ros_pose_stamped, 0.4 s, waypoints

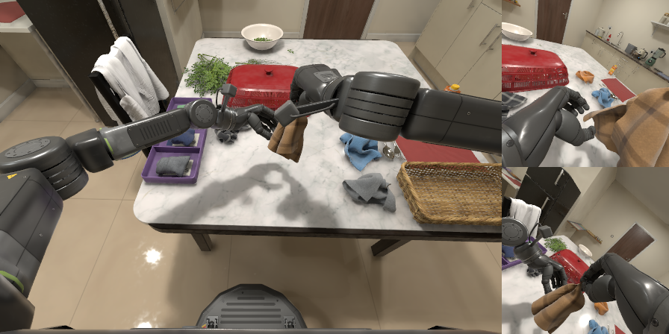R 465 -98 340, 41 9 -91, 89 19 42, 0, tips 12 50 120, 18 59 126, 4 52 124, -13 50 122, -28 52 110. L 531 -74 199, -31 -80 -52, -94 34 3, 34, tips 15 -23 124, 21 -73 125, 4 -73 125, -12 -73 122, -27 -76 109. Base. Head 0 52. Camera 79 -1 641, 60 0 -80, 0 -100 0
right_pose: {position: {x: 0.4645, y: -0.0979, z: 0.3399}, orientation: {x: 0.613, y: 0.760, z: 0.167, w: 0.137}}
right_gripper: {position: 0.0000}
right_thumb: {thumb_x: 0.0119, thumb_y: 0.0497, thumb_z: 0.1205}
right_index: {index_x: 0.0182, index_y: 0.0590, index_z: 0.1261}
right_middle: {middle_x: 0.0038, middle_y: 0.0520, middle_z: 0.1237}
right_ring: {ring_x: -0.0127, ring_y: 0.0495, ring_z: 0.1218}
right_little: {little_x: -0.0281, little_y: 0.0517, little_z: 0.1096}
left_pose: {position: {x: 0.5312, y: -0.0742, z: 0.1988}, orientation: {x: 0.506, y: -0.710, z: 0.269, w: 0.408}}
left_gripper: {position: 0.0343}
left_thumb: {thumb_x: 0.0153, thumb_y: -0.0234, thumb_z: 0.1241}
left_index: {index_x: 0.0210, index_y: -0.0727, index_z: 0.1251}
left_middle: {middle_x: 0.0043, middle_y: -0.0727, middle_z: 0.1254}
left_ring: {ring_x: -0.0124, ring_y: -0.0733, ring_z: 0.1219}
left_little: {little_x: -0.0274, little_y: -0.0757, little_z: 0.1092}
base: {forward: 0.0000, left: 0.0000, turn_left: 0.000}
head: {pan: 0.001, tilt: 0.906}

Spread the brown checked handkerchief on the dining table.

right_pose: {position: {x: 0.4646, y: -0.0980, z: 0.3399}, orientation: {x: 0.613, y: 0.760, z: 0.167, w: 0.137}}
right_thumb: {thumb_x: 0.0191, thumb_y: 0.0692, thumb_z: 0.1102}
right_index: {index_x: 0.0196, index_y: 0.0389, index_z: 0.1178}
right_middle: {middle_x: 0.0048, middle_y: 0.0471, middle_z: 0.1210}
right_ring: {ring_x: -0.0127, ring_y: 0.0499, ring_z: 0.1218}
right_little: {little_x: -0.0280, little_y: 0.0517, little_z: 0.1096}
left_pose: {position: {x: 0.5267, y: -0.0846, z: 0.1920}, orientation: {x: 0.508, y: -0.709, z: 0.269, w: 0.409}}
left_gripper: {position: 0.0324}
left_thumb: {thumb_x: 0.0153, thumb_y: -0.0232, thumb_z: 0.1249}
left_index: {index_x: 0.0210, index_y: -0.0707, index_z: 0.1251}
left_middle: {middle_x: 0.0043, middle_y: -0.0708, middle_z: 0.1254}
left_ring: {ring_x: -0.0124, ring_y: -0.0719, ring_z: 0.1219}
left_little: {little_x: -0.0274, little_y: -0.0727, little_z: 0.1092}
base: {forward: 0.0001, left: 0.0001, turn_left: 0.000}
head: {pan: -0.001, tilt: 0.904}
